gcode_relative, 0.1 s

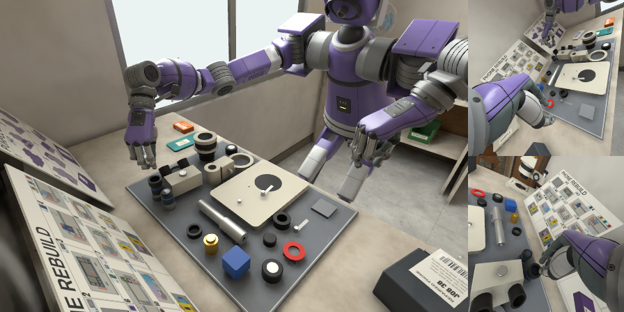R 704 -193 127, 0 0 -100, 71 71 0, 4, tips 15 37 125, 24 56 125, 6 56 125, -10 40 66. L 446 240 216, 0 0 -100, -76 65 0, 12, tips 15 -28 125, 15 -66 126, 7 -44 74, -10 -40 66. Base. Camera 932 361 514, -58 -60 -55, -72 69 -1

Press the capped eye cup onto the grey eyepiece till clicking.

T1 G91 G1 X0.0 Y0.0 Z-5.0 A0.0 B0.0 C0.0 S3.6
